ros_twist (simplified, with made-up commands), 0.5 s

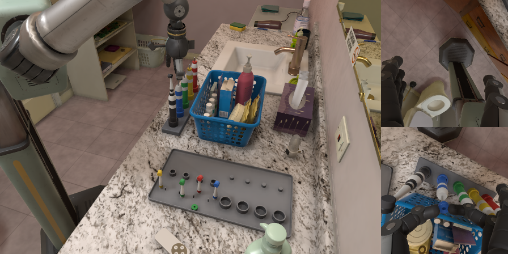R 476 -133 195, 0 3 -100, 24 97 3, 11, tips 0 -16 129, 23 86 141, 0 13 131, -23 93 137. L 301 207 345, 0 0 -100, 0 -100 0, 126, tips 0 76 145, 23 -74 147, 0 -74 147, -23 -74 147. Base. Camera 161 -924 670, 32 70 -64, 91 -42 0

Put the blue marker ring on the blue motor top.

right_twist: {linear: {x: -0.001, y: -0.004, z: -0.002}, angular: {x: 0.00, y: 0.00, z: 0.00}}
right_gripper: {position: 0.000}
right_thumb: {thumb_x: 0.000, thumb_y: 0.000, thumb_z: 0.000}
right_index: {index_x: 0.000, index_y: 0.000, index_z: 0.000}
right_middle: {middle_x: 0.000, middle_y: 0.000, middle_z: 0.000}
right_ring: {ring_x: 0.000, ring_y: -0.014, ring_z: 0.007}
left_twist: {linear: {x: 0.000, y: 0.000, z: 0.000}, angular: {x: 0.00, y: 0.00, z: 0.00}}
left_gripper: {position: 0.126}
left_thumb: {thumb_x: 0.000, thumb_y: 0.000, thumb_z: 0.000}
left_index: {index_x: 0.000, index_y: 0.000, index_z: 0.000}
left_middle: {middle_x: 0.000, middle_y: 0.000, middle_z: 0.000}
left_ring: {ring_x: 0.000, ring_y: 0.000, ring_z: 0.000}
cmd_vel: {linear: {x: 0.000, y: 0.000}, angular: {z: 0.000}}
